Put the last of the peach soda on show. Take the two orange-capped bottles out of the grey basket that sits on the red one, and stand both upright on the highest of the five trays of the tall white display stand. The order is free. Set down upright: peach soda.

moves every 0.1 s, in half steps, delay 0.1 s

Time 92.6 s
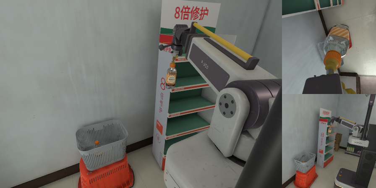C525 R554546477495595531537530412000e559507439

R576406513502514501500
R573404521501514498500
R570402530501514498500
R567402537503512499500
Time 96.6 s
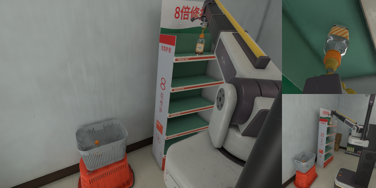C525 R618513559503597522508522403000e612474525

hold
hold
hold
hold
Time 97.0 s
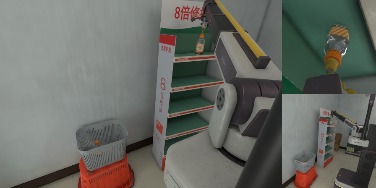C525 R618513559503598522508522403040e612474525

hold
hold
hold
R491494488
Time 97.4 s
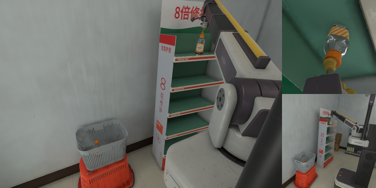C525 R618513559503597522508522403040e612474525

R481486472
R464486446500498500500
R448492426501496498500
R436502413503494499500
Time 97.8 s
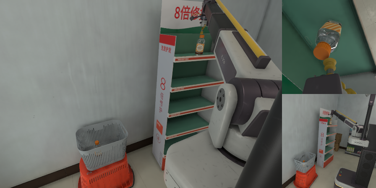C525 R612511550503597522509522403040e606472516

R428508405504492500500
R426514405506492500500
R427518407507492498500
R424522410507492498500
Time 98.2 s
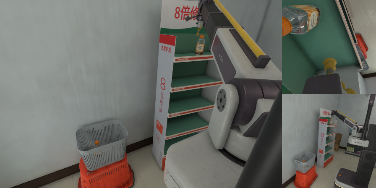C525 R598513531503596526514526404040e593476495

R424524412507490498500
R422530416507490498500
R421534420506488500500
R419542424504488501500
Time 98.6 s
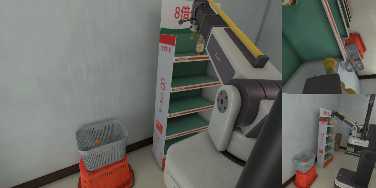C525 R582519513502595531521530407040e580482475

R418548427502488501500
R417556436500486500500
R414562443500486500500
R415570454498486499500
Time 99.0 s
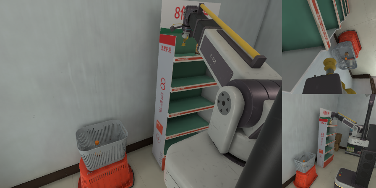C525 R565530500499595532530531410040e567493461

R416576461498486499500
R419580472499484502500
R420586479499486502500
R424588487499486502500
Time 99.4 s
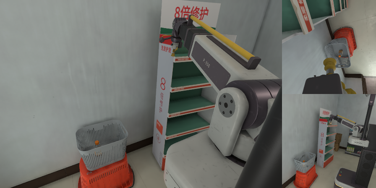C525 R549546494496595531539531413040e554507454

R424590493500486500500
R426592498500488500500
R427594503500488500500
R428594505499488502500
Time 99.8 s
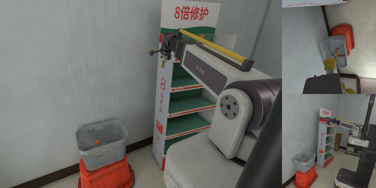C525 R533565493493595531546530417040e542523454

R428592505501488503500
R428592504502488501500
R427592503500488500500
R423592500500488500500
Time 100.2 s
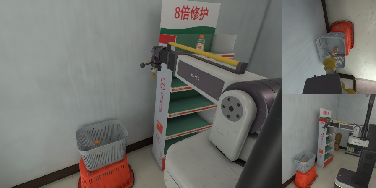C525 R518584494491595531553531421040e531539455

R422588497500488500500
R420588492502488501500
R419586489499488502500
R419586489499486502500
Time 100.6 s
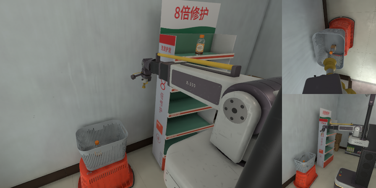C525 R502602492488595530559531426040e518554455

R419586489500486500500
R419586489502488501500
R421586490501488503500
R422586493499488502500
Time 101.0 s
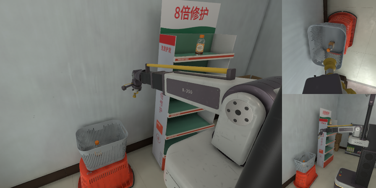C525 R486620490485594529566532432040e505569455

R419588494500488500500
R419590494500490500500
R422590493500490500500
R422588493501490503500
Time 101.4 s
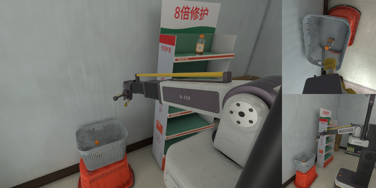C525 R470638489483594528571532437040e491585455

R421588494501488503500
R423588495500488500500
R421590494500490500500
R422590493500492500500
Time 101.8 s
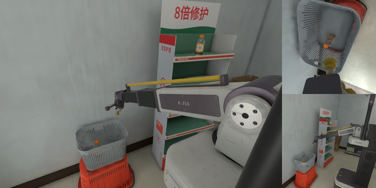C525 R454656488480594527575532443040e477602456

R422590493499490502500
R425588496498490499500
R423592495498492499500
R423592495498492499500
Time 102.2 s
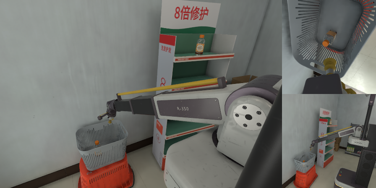C525 R438674487479594525579532447040e463618457

R425592496496492499500
R428590499497492497500
R428594499497492497500
R432592499498494499500
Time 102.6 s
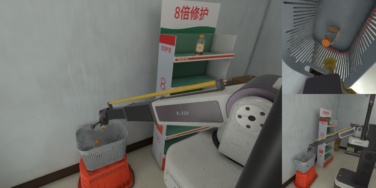C525 R423694486479595522582529451040e448636459

R442584502500494500500
R458568504500496500500
R475546506
R489522502
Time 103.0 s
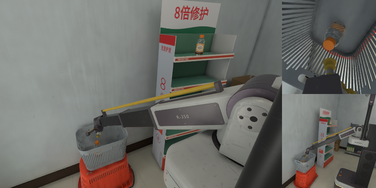C525 R414708487479595522583529453040e439649461

hold
hold
R502500501
hold
hold
